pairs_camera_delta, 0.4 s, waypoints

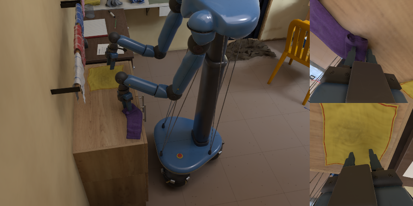R -311 -262 2016, -21 74 64, -50 -64 58, 45. L -173 28 1816, 10 78 61, -66 -41 63, 35. Base. Camera 2124, 1 -71 -71

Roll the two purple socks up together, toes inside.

R: position x=-1 y=+0 z=+0 | L: position x=+5 y=+6 z=-2 rotation rx=+0.2 ry=+0.0 rz=-0.1 grip=-16 | base forward=+0 left=+0 turn_left=+0.0
